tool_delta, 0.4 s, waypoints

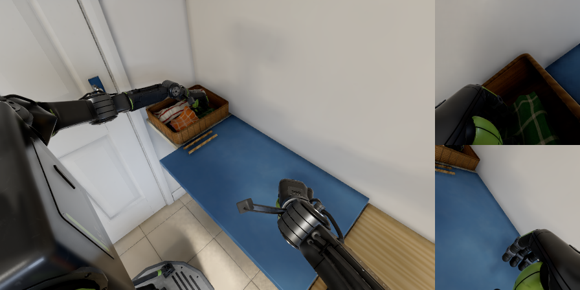R 149 532 281, 4 99 13, 27 -14 95, 42, tips 15 19 125, 21 76 126, 4 76 125, -12 76 121, -28 77 109. L -103 638 863, 13 98 13, -71 19 -68, 18, tips 15 -30 124, 21 -63 125, 4 -64 125, -13 -64 122, -28 -66 109. Base. Camera 669, -3 72 69, 100 4 0

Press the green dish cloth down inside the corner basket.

R500500500500500500499t500500500i500500500m500500500r500499500l500500500 L500501504500500500501t500500500i500500500m500500500r500500500l500500500 B500500500
